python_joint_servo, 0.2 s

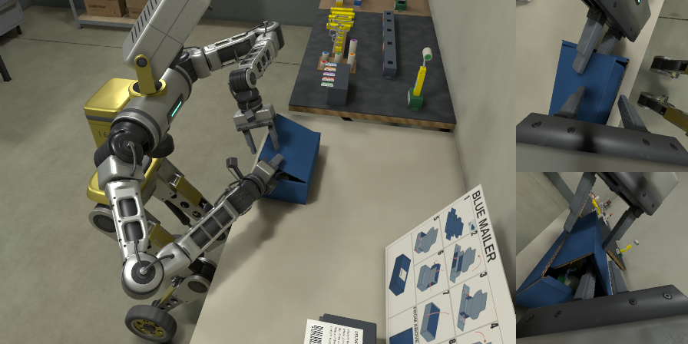R joints 44 55 -62 124 -76 16 -109, 401 -12 897, 30 95 -12, 38 0 92, 25. L joints 104 31 -88 128 -95 82 9, 357 32 909, 33 -17 -93, -94 -3 -33, 61. Torso joints 280. Base. Camera 544 -899 1658, -16 73 -66, 98 21 -1
right.servo_j([0.774, 0.954, -1.074, 2.171, -1.324, 0.275, -1.906])
right.gripper.move(0.025)
left.servo_j([1.824, 0.533, -1.543, 2.237, -1.664, 1.432, 0.166])
left.gripper.move(0.061)
torso.move(0.280)
base.move(0.000, 0.000, 0.000)

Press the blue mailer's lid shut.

right.servo_j([0.695, 1.010, -0.984, 2.198, -1.216, 0.304, -2.004])
right.gripper.move(0.024)
left.servo_j([1.822, 0.533, -1.545, 2.235, -1.662, 1.432, 0.166])
left.gripper.move(0.060)
